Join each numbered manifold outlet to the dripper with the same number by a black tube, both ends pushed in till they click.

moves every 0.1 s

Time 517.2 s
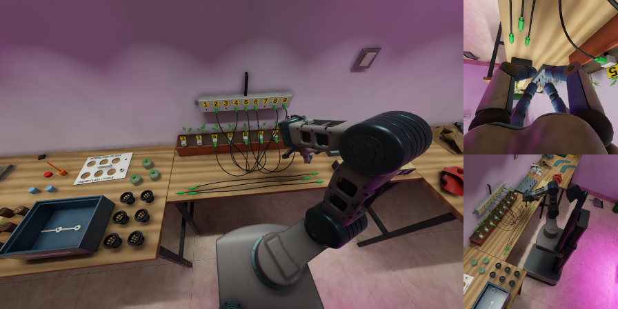C550 R596636370559577524524455586029t500476657i524500657m500524658r477500657e567548299 E492550

R544520492500519500500
R541523493500518500500
R536528495500516500500
R524533496500510500500
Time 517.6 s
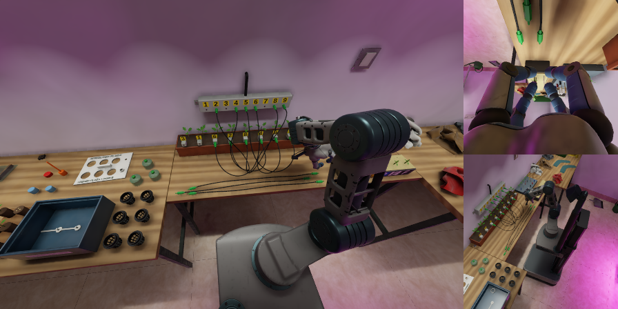C550 R613648367563578508545455577029t500476657i524500657m500524658r477500657e568552309 E492550

R511535497500505500500
R502530499
R500522500
R499512500
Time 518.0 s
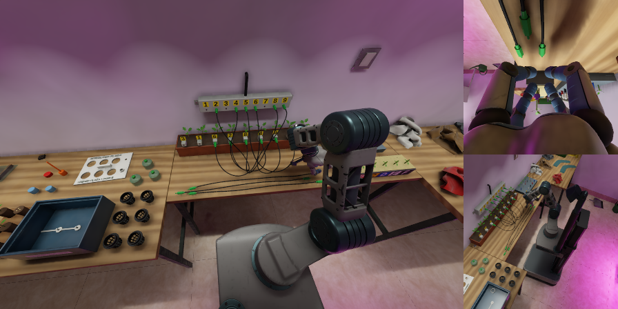C550 R614659367563577507547455576029t500476657i524500657m500524658r477500657e568557318 E492550

hold
hold
hold
hold
R499511501
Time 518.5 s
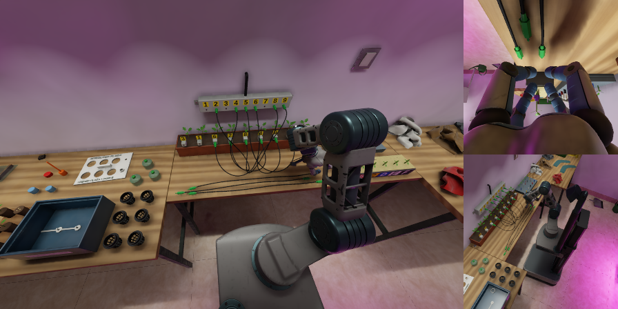C550 R614660367563578507547455576029t500476657i524500657m500524658r477500657e568558318 E492550

R498522502
R498525502e497514515
R498521501e498514511
R499515500
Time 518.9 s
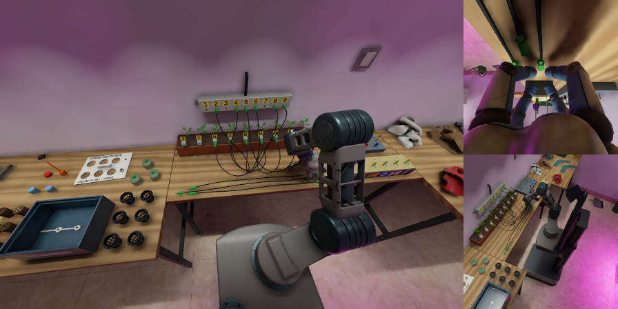C550 R613669368563577507547455576029t500476657i524500657m500524658r477500657e567563324 E492550

R499511500
hold
hold
hold
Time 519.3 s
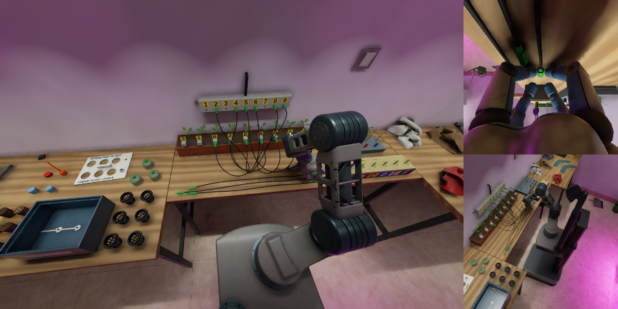C550 R613672368563577507547455576029t500476657i524500657m500524658r477500657e567564326 E492550

R500500500
Rt500505500i495500500m500494499r505500500
hold
Rt500505500i495500500m500494500r505500500
Rt500505500i495500500m500495500r505500500
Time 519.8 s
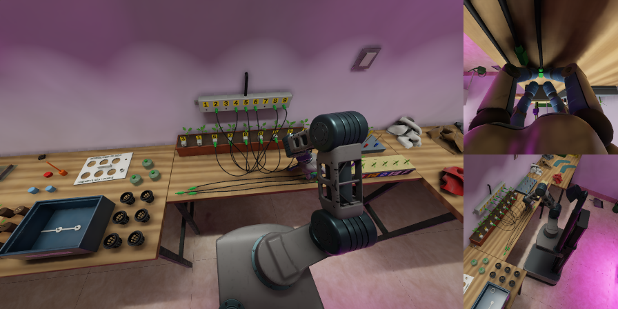C550 R613672368563578507547455576019t500481657i520500657m500519657r481500657e567564326 E492550

Rt500505500i495500500m500496500r505500500
Rt500505500i495500500m500495500r505500500
Rt500506500i494500500m500495500r505500500
Rt500506499i493500499m500495500r505500500
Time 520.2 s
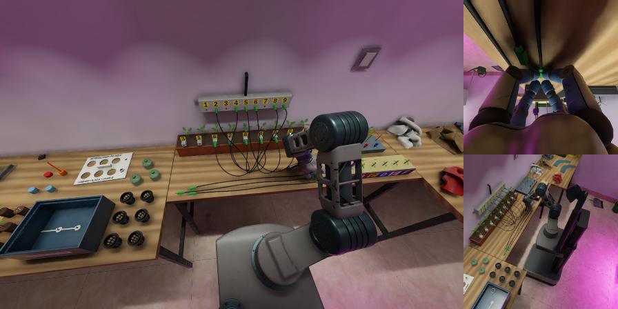C550 R613672368563578507547455576010t500485659i517500659m500514658r486500658e567564326 E492550

Rt500507499i492500499m500495500r505500500
R501501500t500508498i491500498m500495500r505500500
Rt500509499i490500498m500494500r506500500
Rt500505498i493500497m500497499r503500499
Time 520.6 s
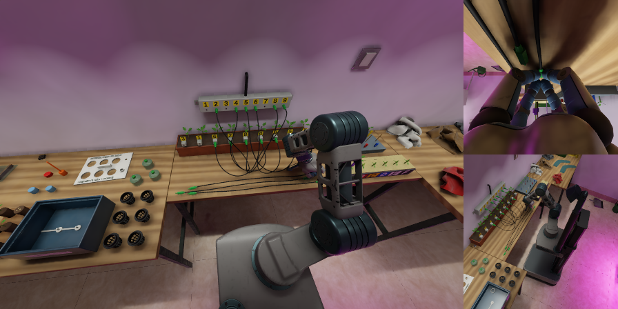C550 R613671368563578507547455576005t500487660i516500661m500511659r489500659e567564326 E492550

Rt500522487i469500481m500473483r527500483
Rt500537473i449500457m500454459r546500459
Rt500545461i441500436m500446439r554500439
Rm500448440
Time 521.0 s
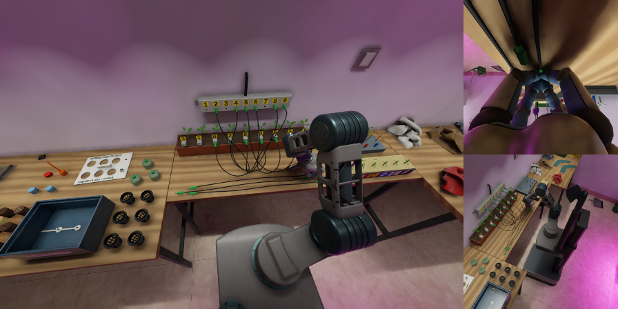C550 R613672368563578507547455576000t500488660i514500660m500507657r491500658e567564326 E492550

R500501500i442500437m500449441
hold
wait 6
R500490500
R500477500
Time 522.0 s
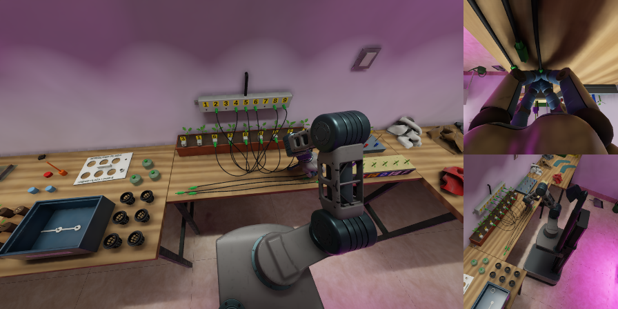C550 R613669368563578507547455576000t500488660i514500660m500507657r492500658e567563324 E492550

R500465501500499500500t500541467i445500446m500452450r550500449
R500460502499496500500t500537472i450500455m500457459r545500458
R499467505499490500500t500533478i455500465m500462468r540500467
R499479507499485500500t500534477i453500463m500460466r542500465
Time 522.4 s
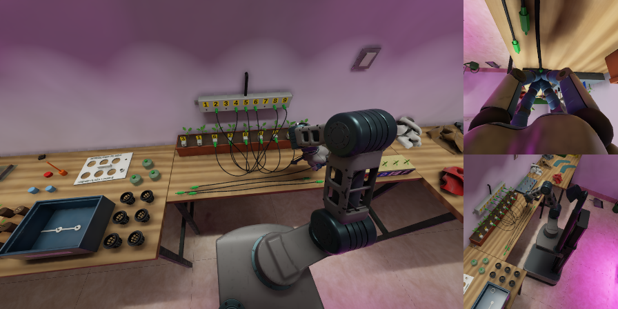C550 R613654369561578513539456581001t500488660i514500660m500507658r491500658e569556315 E492550

R499488508500482500500
R499493508500482501500t500530480i458500469m500465472r537500471
R498495507500482501500
R498495507500481500500t500532478i456500466m500462469r540500468
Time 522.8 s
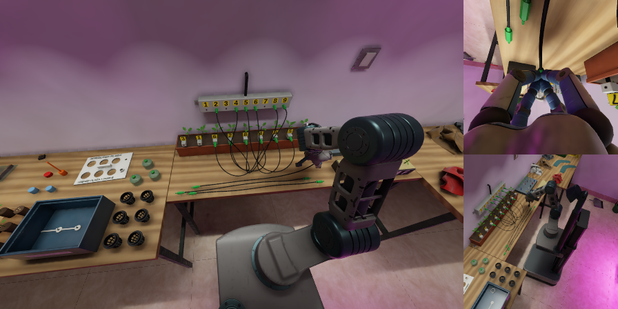C550 R612651373555578528516456589001t500488660i514500660m500507658r491500658e572552306 E492550

R498495508500481500500t500534476i453500462m500460465r542500464
R499495508500481501500t500538472i449500455m500456459r546500457
R499495508500481501500t500539470i448500451m500454455r548500454
R500495507500482501500t500541468i446500448m500453452r549500451
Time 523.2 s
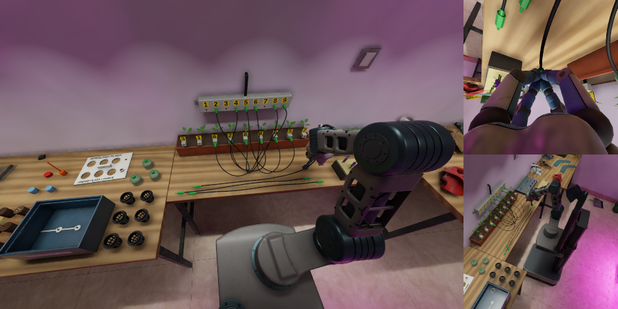C550 R611649377545579542491457590000t500488660i514500660m500507657r491500658e575550299 E492550

R499495507499482501500t500542466i445500444m500451448r551500447
R499495508499481501500t500544463i443500440m500450444r552500443
R500494507500481501500t500541468i446500448m500453452r549500451
R499494507500481501500t500544463i443500440m500450445r552500443
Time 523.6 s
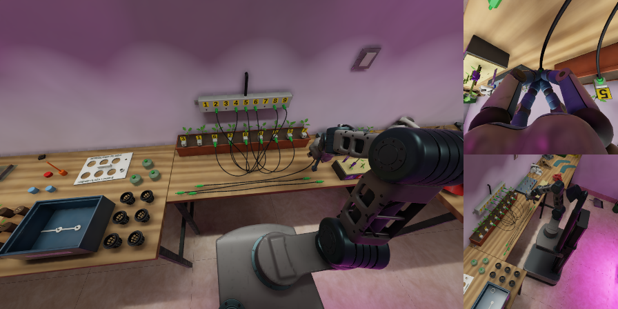C550 R611647380531580552467458584000t500488660i514500660m500507657r491500658e579550293 E492550

R499494508500481500500t500541468i446500448m500453452r549500451
R499495509500481500500t500537473i450500457m500457461r545500459
R499495508500481501500t500532478i456500466m500463469r539500468
R499495508500481501500t500528482i461500472m500468475r535500474
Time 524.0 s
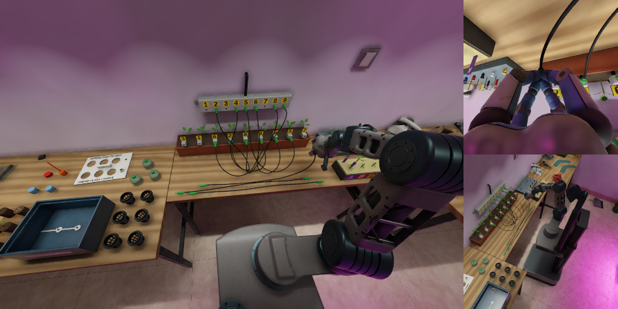C550 R610645384515580558445458572001t500488660i514500660m500507658r491500658e583550290 E492550

R499494508500481501500t500532478i456500466m500463469r540500468
R499495511500482501500t500534476i453500462m500460465r542500464
R499499518500484501500
R498505527500488500500t500536474i451500458m500458462r545500460
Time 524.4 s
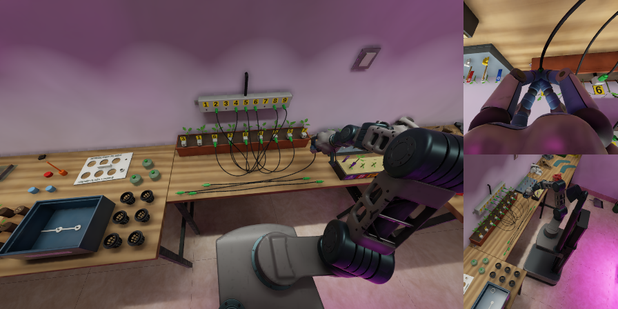C550 R609644390500580560429458557000t500488660i514500660m500507657r491500658e588552293 E492550

R497509532500493500500e510515528
R496510531
R497507524t500539470i447500451m500454455r548500453
R497503520t500541467i446500447m500453451r550500449
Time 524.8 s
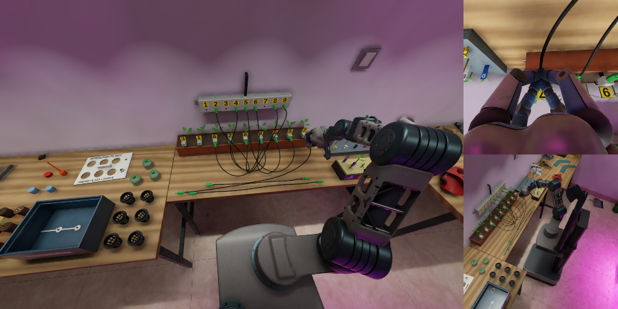C550 R607647402497580559427458554000t500488660i514500660m500507657r491500658e591557304 E492550

R499501511
hold
Rt500537472i450500456m500457460r545500458
Rt500533478i456500465m500463469r540500467
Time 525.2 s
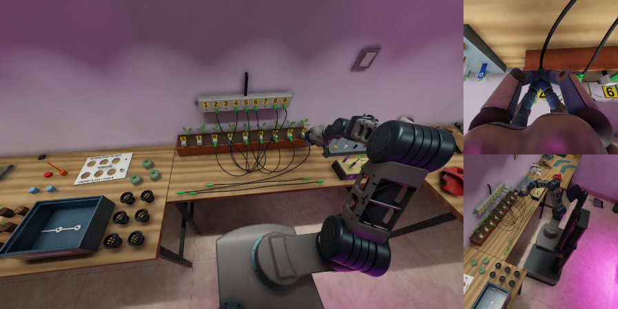C550 R607647404497580560427458554000t500488660i514500660m500507657r491500658e591558307 E492550

Rt500527483i462500474m500469477r533500476
Rt500527484i463500475m500470478r532500477
R499498502
R499498504
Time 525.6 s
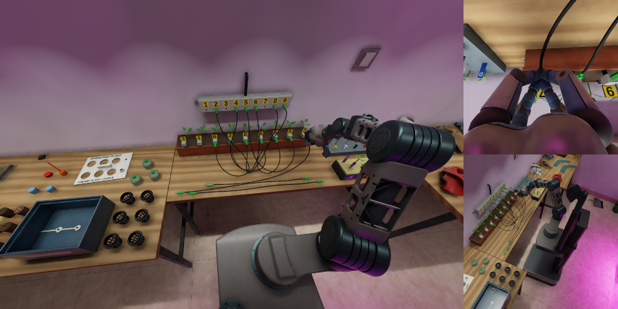C550 R607647405497580560427458554001t500488660i514500660m500507658r491500659e591558307 E492550

R499498505t500528482i462500473m500468476r534500475
R500500505t500529482i461500472m500467475r535500474
R500500505t500529481i459500471m500466474r536500473
R500500506t500530480i458500469m500465472r537500471
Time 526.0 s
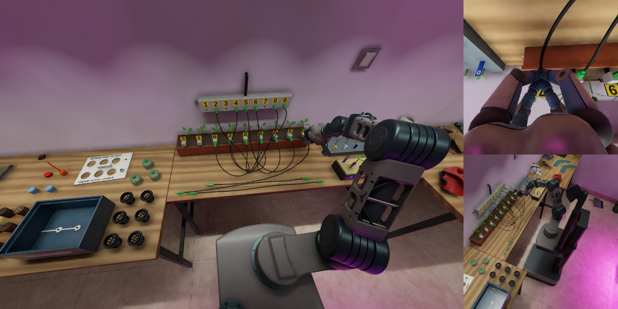C550 R607647407497580560427458554001t500488660i514500660m500507658r491500659e591558308 E492550

R499500506t500531479i457500468m500464471r538500470
R499500506t500532479i457500467m500463470r539500469
R499500507t500534476i454500462m500461466r542500464
R498500508t500537472i450500456m500457460r546500458
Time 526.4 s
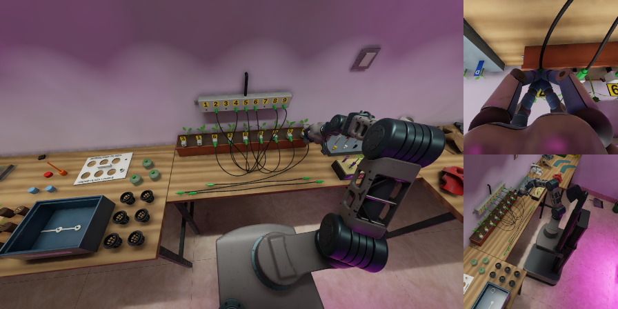C550 R607647409497581559427458554000t500488660i514500660m500507657r491500658e591559310 E492550

R498499510t500540468i446500449m500453453r549500451
R498499510t500543463i444500441m500450445r552500443
R498500512t500545461i442500436m500449441r553500439
R498500513
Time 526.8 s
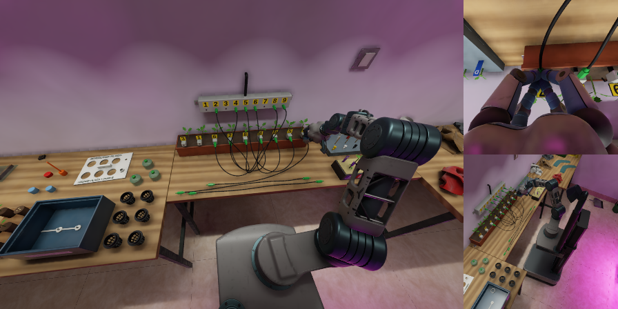C549 R607647410498581558427459555000t500488660i514500660m500506657r491500658e591560312 E492550

R497499515m500450442
R500501501500500500500
hold
hold
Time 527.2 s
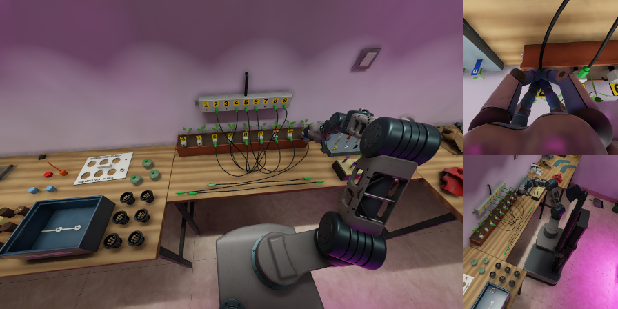C550 R607647410498581558427459555000t500488660i514500660m500506657r491500658e591560312 E492550

hold
R501502498
hold
Rt500542465i445500443m500453448r551500445
R501501496t500525481i462500469m500471473r533500471
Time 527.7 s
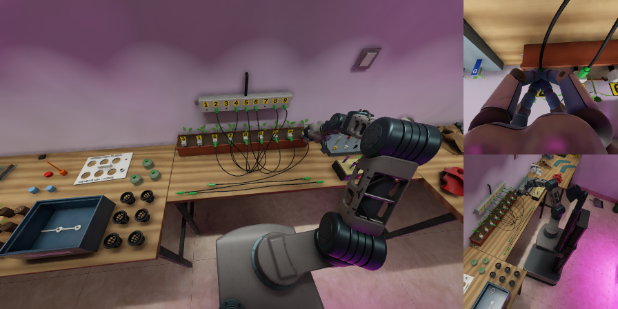C550 R607647410497581559427458555000t500488660i514500660m500506657r491500658e591560312 E492550

R501501495t500500494i494500492m500502495r501500493
Rt500489498i510500498m500517501r486500499
R502501494t500488498i511500498r486500500
R502500494t500488501i512500500
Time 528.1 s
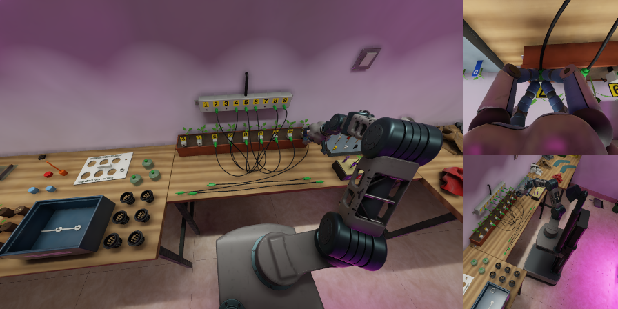C550 R607648409498581558428458555019t500480657i519500657m500517657r482500656e591559311 E492550

R501496495t500495501m500506501
R500487491t500500501i502500501
R500479482i499500500
R502475472i498500500
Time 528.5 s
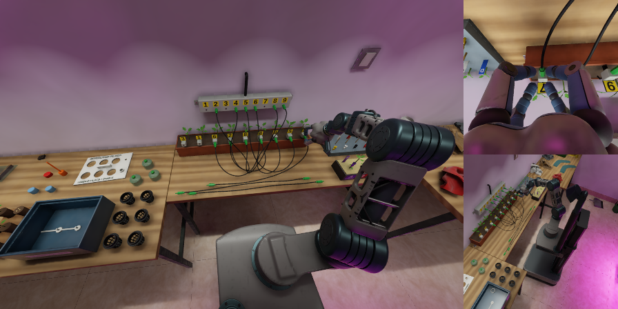C550 R607643404498581558428459555029t500475658i526500657m500523658r476500657e590556306 E492550

R503474464i498500500
R502473458500499500500
R494475456500496500500
R480479459500492500500
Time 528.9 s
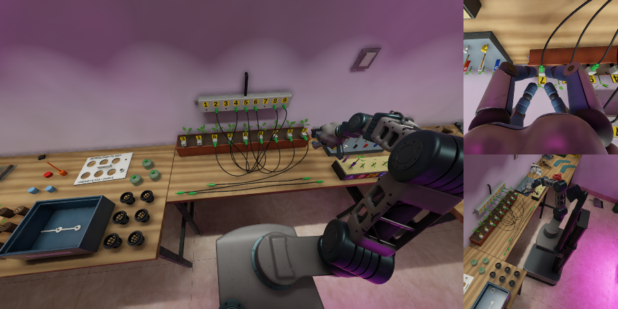C550 R607632387497581559426459553029t500476658i524500657m500523658r476500657e587550288 E492550

R466487466500487501500
R454496477500483501500
R449502484500481501500
R447504487500481501500
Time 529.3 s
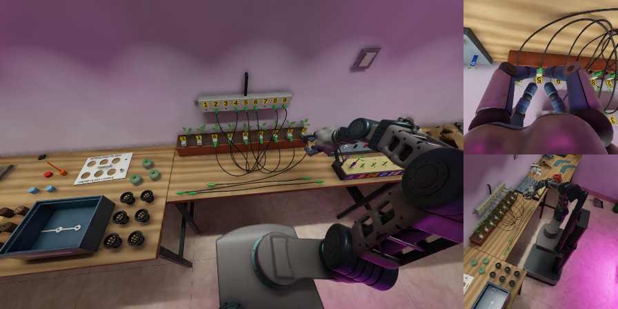C550 R589629376484581557417458536028t500476658i524500657m500523658r476500657e582547277 E492550

R447504487500481501500
R447504488500481500500
R447505489500481500500
R447506489500481501500
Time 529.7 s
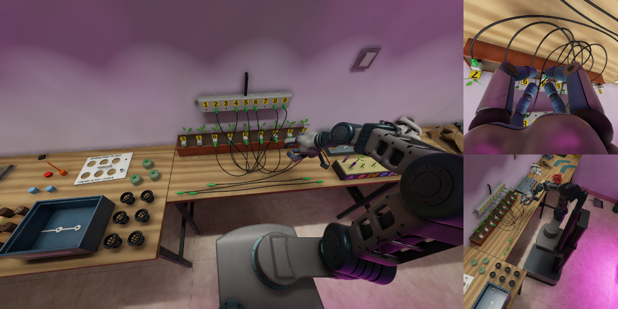C550 R566631371469580551410458511028t500476658i524500657m500523658r476500657e580547275 E492550

R447507488500481501500
R447507489500481501500
R447507489501481501500
R448508489501481501500
